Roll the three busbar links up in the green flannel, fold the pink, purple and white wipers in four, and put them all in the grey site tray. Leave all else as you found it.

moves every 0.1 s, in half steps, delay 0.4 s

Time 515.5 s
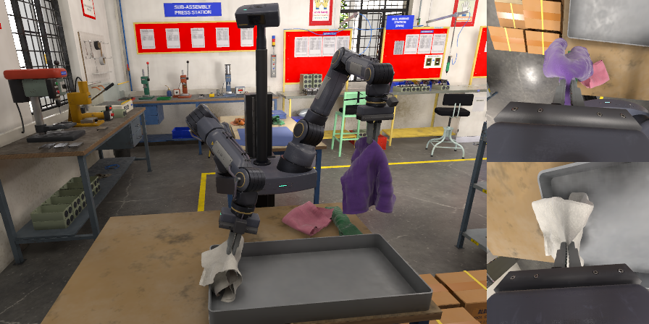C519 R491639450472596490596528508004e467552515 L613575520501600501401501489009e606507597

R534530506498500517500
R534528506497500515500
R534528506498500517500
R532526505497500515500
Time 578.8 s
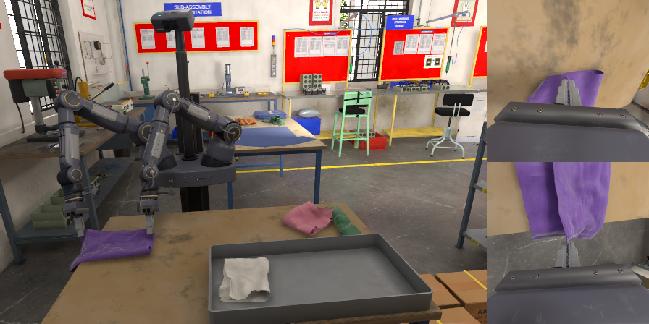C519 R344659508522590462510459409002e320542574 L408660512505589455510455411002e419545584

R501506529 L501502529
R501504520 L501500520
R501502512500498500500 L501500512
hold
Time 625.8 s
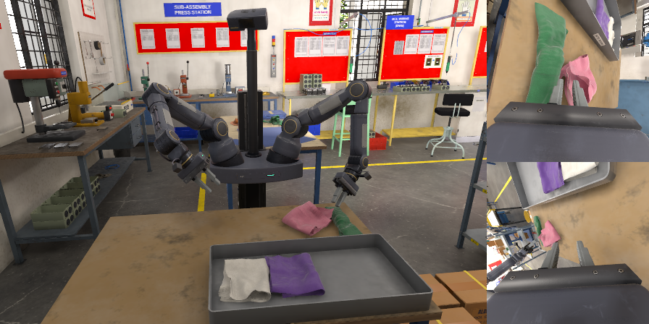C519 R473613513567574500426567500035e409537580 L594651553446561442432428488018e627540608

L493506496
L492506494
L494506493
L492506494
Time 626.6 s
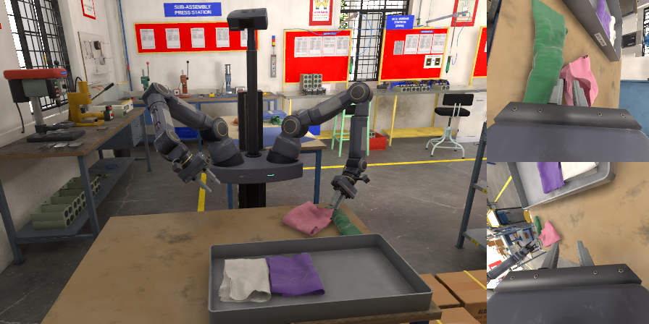C519 R473613513567574500426567500035e409537580 L592653550446561442432428488018e628543606

L492506494
L493506496
L495504497
L495504497
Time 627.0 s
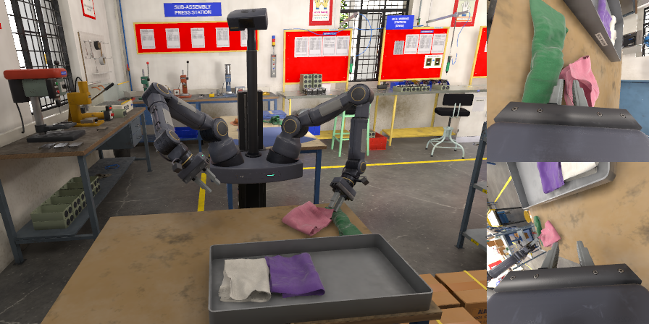C519 R473613513567574500426567500035e409537580 L590655549446561442432428488018e629544605

hold
hold
hold
L500498502500500500494
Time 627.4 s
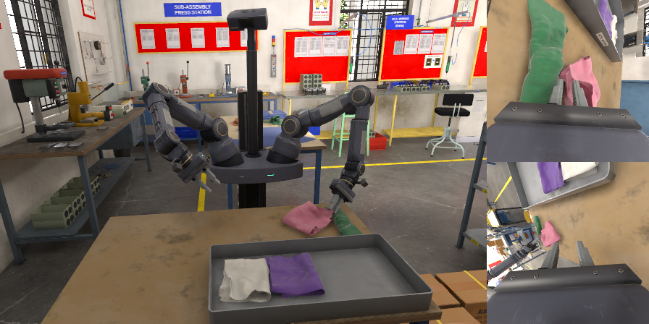C519 R473613513567574500426567500035e409537580 L589656547446561442432428488018e629546604

hold
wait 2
L499500502498500500496
hold
L500500502500500500495
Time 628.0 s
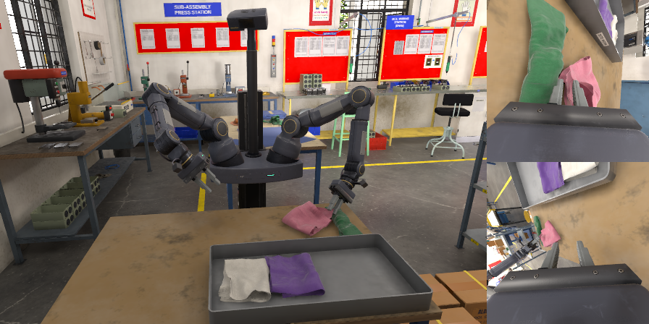C519 R473613513567574500426567500035e409537580 L589657547446561442432428488018e629546603

hold
hold
hold
hold
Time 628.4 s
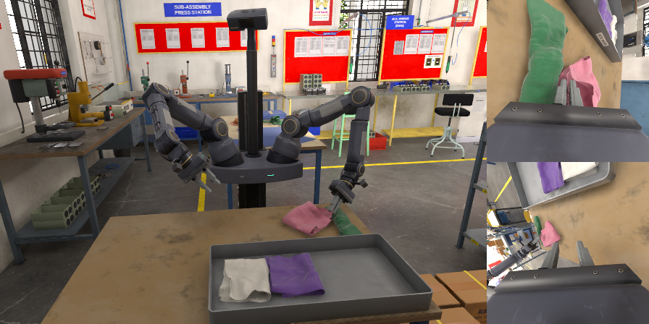C519 R473613513567574500426567500035e409537580 L589657547446560442432427488006e629547604

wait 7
L496490501
R500498502498498499500 L494482501501498498500
R501496504496496499500 L492468500505498497500
R501496504493496498500 L487456499507496494500
R501496504491496496500 L485446497509496494500
R501496504491494496500 L483442498511496493500
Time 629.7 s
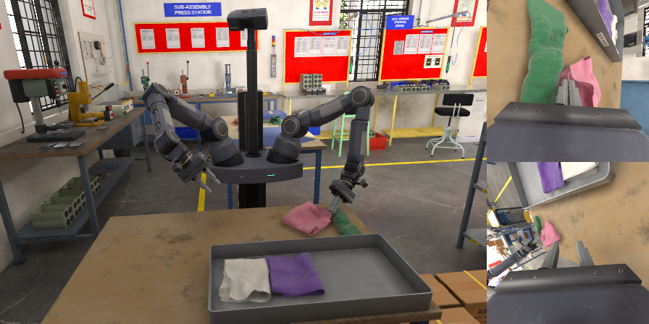C519 R473613513567574500426567500035e409537580 L589656547446560442432427488002e629546604

R503494503489492497500 L483442498511496495500
R503494505486490495500 L481442496511494493500
R503494505486490493500 L479446497513492493500
R503494505484490494500 L479448497515492492500
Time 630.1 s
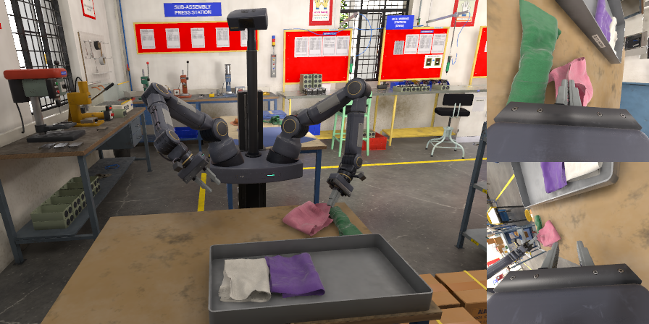C519 R473612513568573499427568495035e408537581 L586648546449565443430431483002e623536606

R503494505482488492500 L478448495514492490500
R506492507482486492500 L477448491516490490500
R504492507480486493500 L473446490518488489500
R504492507480486493500 L471448491520488489500
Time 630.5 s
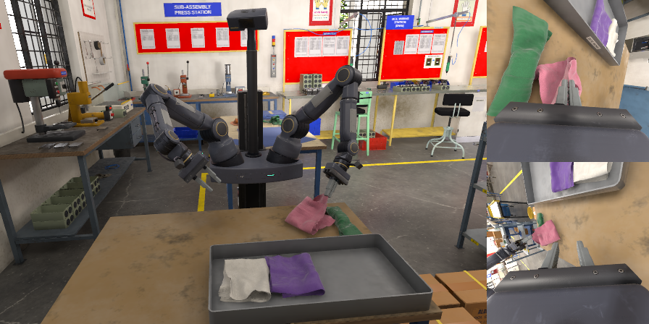C519 R474612514570571497429569486035e406539583 L583638546454571446428435476002e613523609

R506492507477486491500 L469448489520486489500
R508492506477484489500 L468444487520484489500
R506490507477484491500 L469446489518484491500
R506490507477484491500 L470446489519484493500
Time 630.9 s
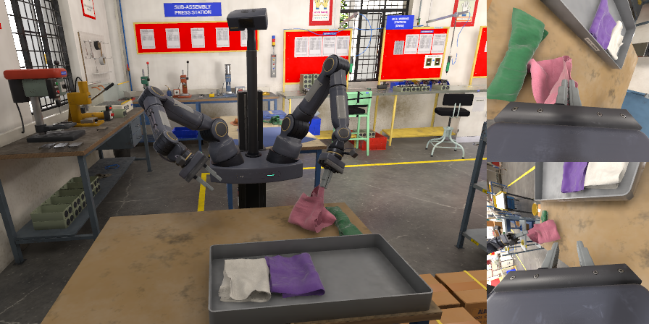C519 R475610514574567495435570471035e403541584 L578627544462579452426443465002e599513613

R506490507475484490500 L470444489519484493500
R508492508475484490500 L470444489517482496500
R508492508475482490500 L471444491516482498500
R508490508475482490500 L471444491516482500500
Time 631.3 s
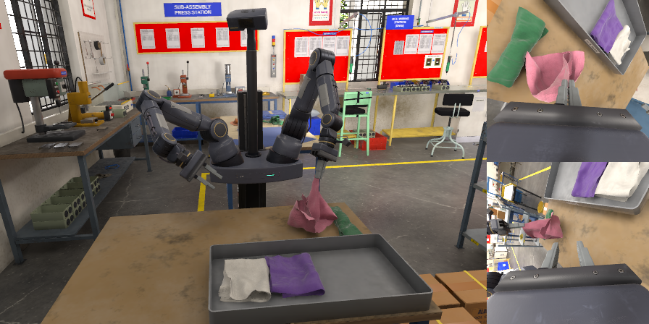C519 R476609516579560493445567451035e399545586 L571615541474588461426456449002e585506617

R506490507475482490500 L471440491516480500500
R508490508475482490500 L471440491516480500500
R508490506475484490500 L471440491516480500500
R508490506475484490500 L471442491516480500500e464498486
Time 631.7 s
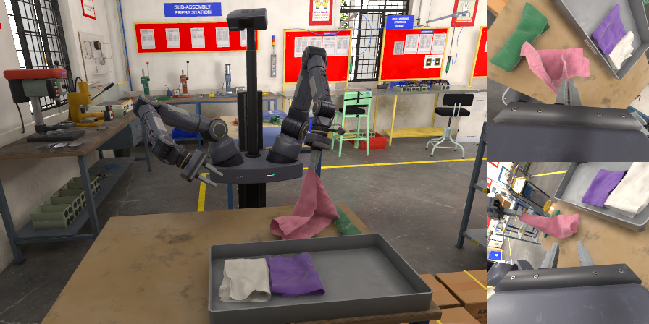C519 R477607517584553492456561434035e395550588 L566604539481593470432465436002e578503620

R506490509475484492500 L471440491516480500500
R508490508475482492500 L471440491516480500500
R508492508477484491500 L475442490514480499500
R508492506477484489500 L475444492512480499500
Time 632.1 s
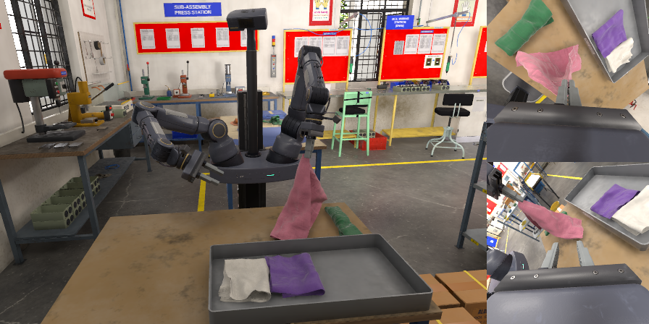C519 R479606518589546494469550419035e392557588 L559592536485597479441474423002e573503620

R506492507477484491500 L476446494510482498500
R506490507477486491500e495536495 L478446493508482498500
R508492506480486493500e496538493 L480448495505482497500
R508492506482486492500e498532492 L482450494505482495500
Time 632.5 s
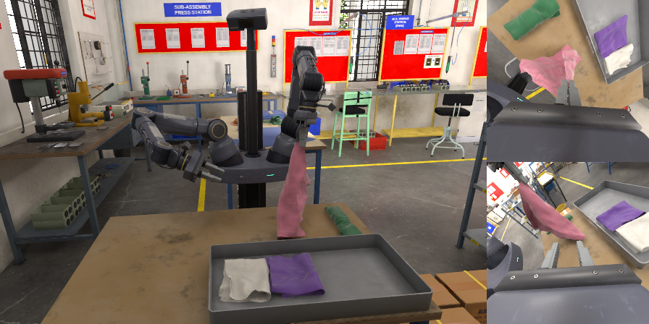C519 R480604519592540497481538410035e390564587 L554581534487598487452482414002e566503617

R508492506482486492500 L480448495503482495500
R505494505484490494500 L482448494503482495500
R506494507484490494500 L483446496503482495500
R506492507486490495500 L483448496503480495500
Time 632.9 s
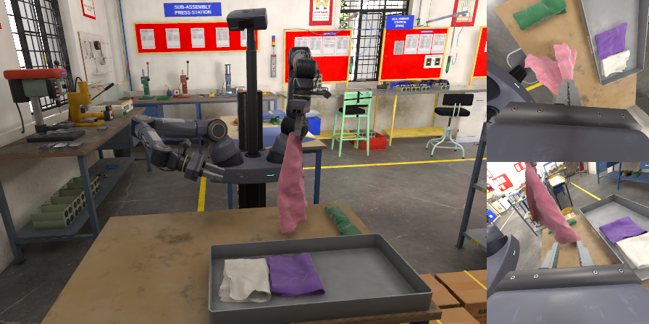C519 R481603520594533502494523403035e388571587 L549569532491599492465489407002e561503615

R505494505488492495500 L483450496501480496500
R505496503489492497500 L485456496501484496500
R503496503491494496500 L487460497501486498500
R503496505493496498500 L491468498501488498500
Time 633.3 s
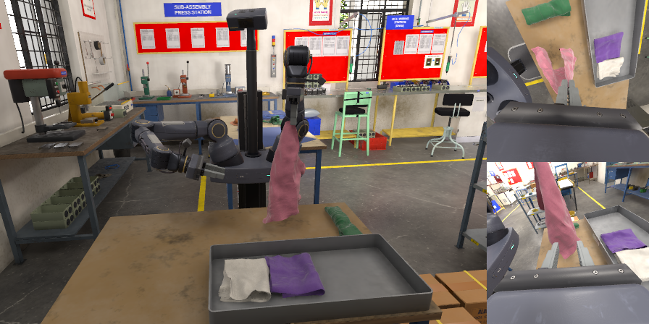C519 R482602520596529506503511401035e388575585 L544558530496600494476493403002e556504612

R503496505496498499500 L496476499501490498500
R503496503496498499500 L497484503
L499492502500496500500
hold
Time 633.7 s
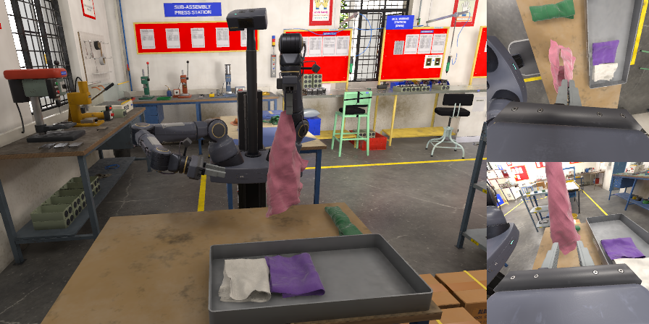C519 R482601521596527509509503400035e389578584 L541550529499600494487494401002e551506609

hold
hold
hold
R503498503 L503498503
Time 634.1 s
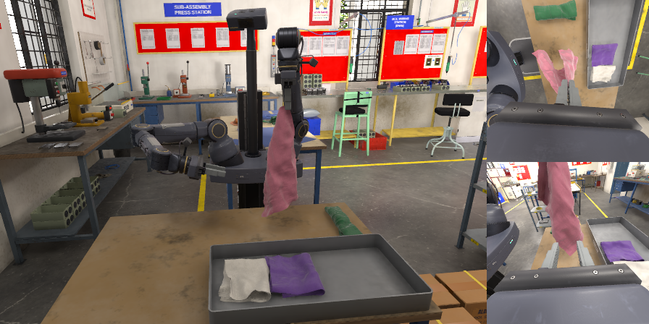C519 R482601521596526510510500401035e389579584 L539545528501600495493495400002e549507607

R505498503 L507498504
hold
hold
hold
